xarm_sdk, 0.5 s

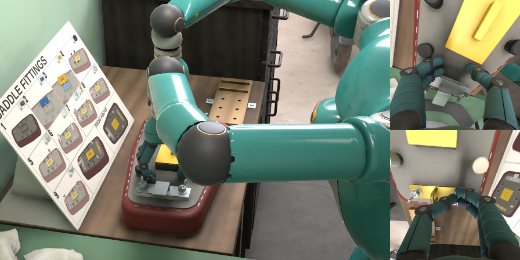R 516 -105 96, -1 -1 -100, 99 13 -1, 0, tips 0 -4 142, 12 8 146, -12 10 146. L 478 101 81, 0 0 -100, -91 -41 0, 42, tips 0 30 146, 12 -29 147, -12 -29 147. Base. Camera 239 1149 912, 14 -82 -56, -98 -18 1
right.set_servo_cartesian([516.0, -104.6, 96.2, -179.4, 0.2, 97.6])
right.set_gripper_position(0)
right.move_thumb(0.0, -3.5, 142.0)
right.move_index(11.5, 7.6, 146.0)
right.move_middle(-11.5, 10.1, 146.5)
left.set_servo_cartesian([477.5, 101.0, 80.7, -179.9, -0.3, -65.9])
left.set_gripper_position(282)
left.move_thumb(0.0, 29.8, 145.8)
left.move_index(11.5, -29.2, 146.7)
left.move_middle(-11.5, -29.1, 146.7)
base.move(0.0, 0.0, 0.0)

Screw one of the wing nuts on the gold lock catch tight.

right.set_servo_cartesian([517.6, -102.2, 94.2, -179.9, -0.1, 38.6])
right.move_thumb(0.0, 23.0, 123.3)
right.move_index(11.5, -18.3, 129.8)
right.move_middle(-11.5, -18.4, 129.8)
left.set_servo_cartesian([476.8, 101.4, 71.2, -180.1, -0.1, -65.9])
left.set_gripper_position(321)
left.move_thumb(0.0, 33.8, 145.8)
left.move_index(11.5, -28.9, 146.5)
left.move_middle(-11.5, -32.9, 147.8)
base.move(-0.1, 0.0, 0.0)
